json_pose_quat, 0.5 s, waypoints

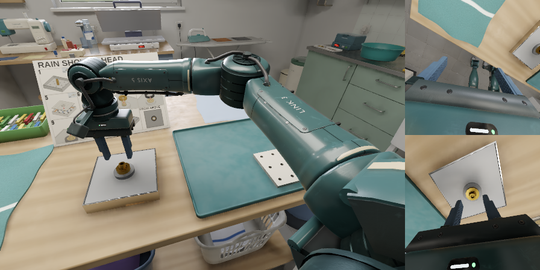R 539 -80 105, 0 0 -100, 49 87 0, 46. L 481 245 253, 0 0 -100, 0 -100 0, 110. Base. Head -35 36. Camera 102 -49 440, 67 -46 -59, -57 -82 0
{"right": {"position": [0.539, -0.080, 0.105], "rotation": [0.000, 0.255, 0.967, -0.001], "gripper": 0.046}, "left": {"position": [0.481, 0.245, 0.253], "rotation": [0.000, 1.000, 0.001, 0.000], "gripper": 0.110}, "base": [0.000, 0.000, 0.000], "head": [-0.602, 0.626]}

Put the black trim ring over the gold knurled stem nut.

{"right": {"rotation": [0.000, 0.254, 0.967, -0.001]}, "base": [-0.027, -0.048, 0.102]}
